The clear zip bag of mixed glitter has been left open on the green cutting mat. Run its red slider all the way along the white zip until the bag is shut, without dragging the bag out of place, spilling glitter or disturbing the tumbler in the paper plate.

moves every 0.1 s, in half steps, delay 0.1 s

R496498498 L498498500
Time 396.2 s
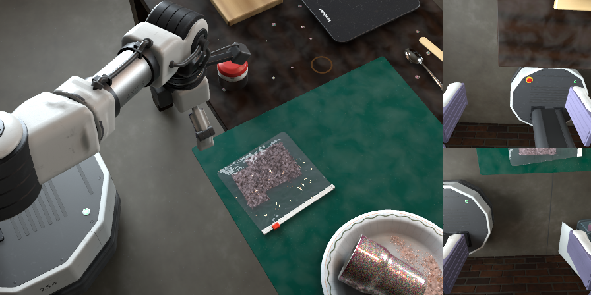C559 R480723397500600500548500412096e435648336 L429735577500600500548500412096e388617555

R496492498 L498494500
R496478500e502474504 L498480500e502486500
R496460500e502456504 L496462500e502468500
R494446500e502442504 L496446502e500454500
R494442498e500444504 L496444502e500452500
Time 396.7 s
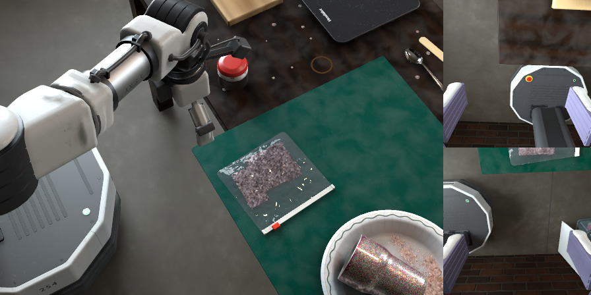C559 R480718397500600500548500412096e434645336 L429730577500600500548500412096e388614555

R496446498e502444504 L498448500e502454500
R496456498e504446504 L498456500e506460502
R496470498e506454506 L498470500e508470504
R496486500
hold
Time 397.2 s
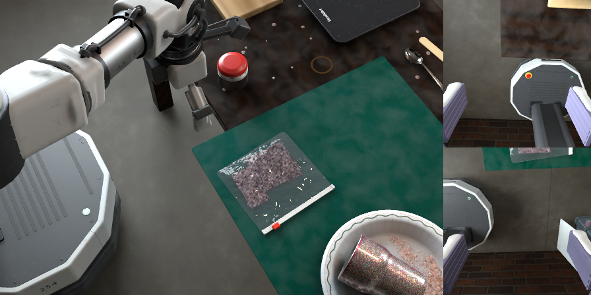C559 R480708397500600500548500412096e435633336 L429720577500600500548500412096e388602555

hold
hold
hold
R504512494500510500460
R514528492502520500460
R526546487504530500460
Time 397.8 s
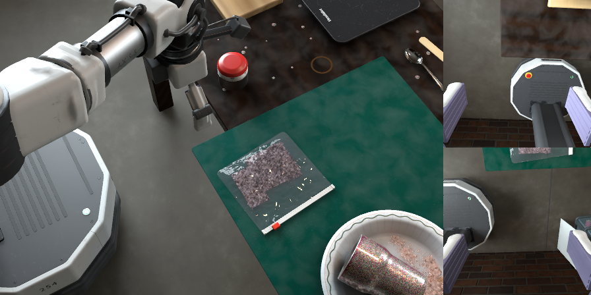C559 R480709397500600500547500412095e435632336 L429720577500600500548500412096e388602555

R534556485506538498460
R535562483506542498460
R535562483508542496460
R533560483508542496500
R533560481510542494500
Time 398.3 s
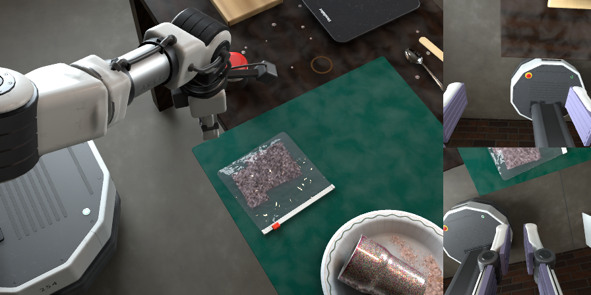C559 R489723393500600505518505402001e440633340 L429720577500600500548500412096e388602555

R533560481510542492500
R531560481512540492500
R529558479514540492500
R527556479514540492500
R525554479514540490500
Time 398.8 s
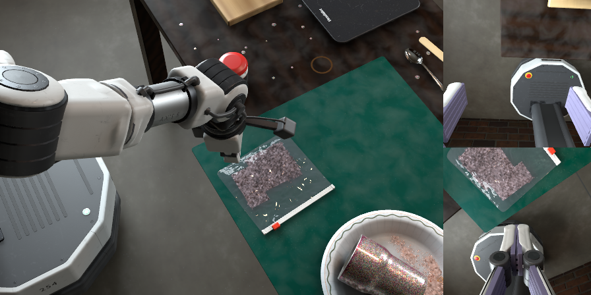C559 R497738389508599512485513402000e444637342 L429720577500600500548500412096e388602555

R525552479514538490500
R523552477516538489500
R521550477518538489500
R519548475518538487500
R519544473518538487500
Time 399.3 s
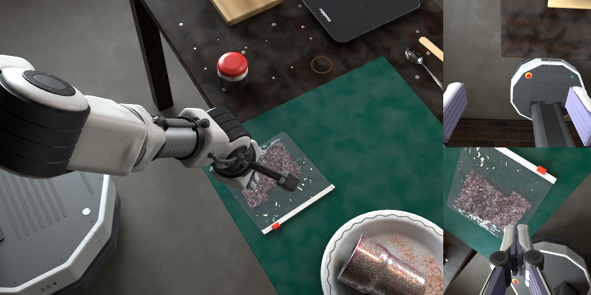C559 R504752384519596520457527414000e448642345 L429720577500600500548500412096e388602555

R517542473518538485500
R517540473518538485500
R513538472517536483500
R511532472516532485500
R509526474512526486500
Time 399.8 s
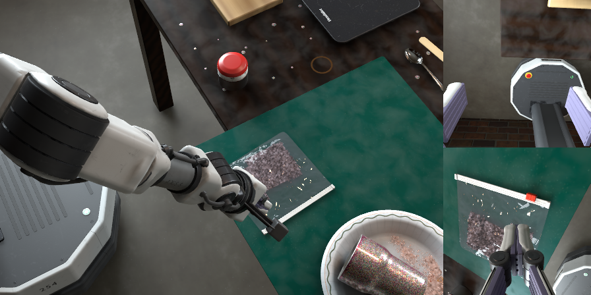C559 R509763377536590526437544436000e451647347 L429720577500600500548500412096e388602555

R507518480508520488500
R504508488504512492500
hold
hold
hold
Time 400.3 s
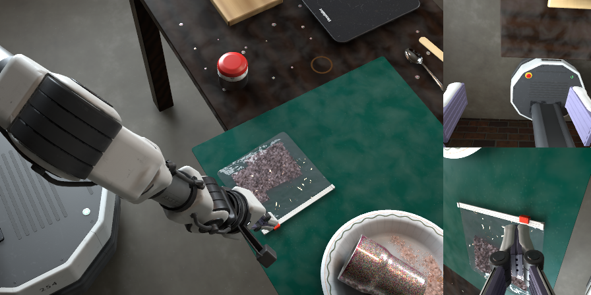C559 R511768373547585525432553448000e453650349 L429720577500600500548500412096e388602555

hold
R502510508
R506524514
R513536518500500500500 L498500502
R515534516500502500500
R510526512
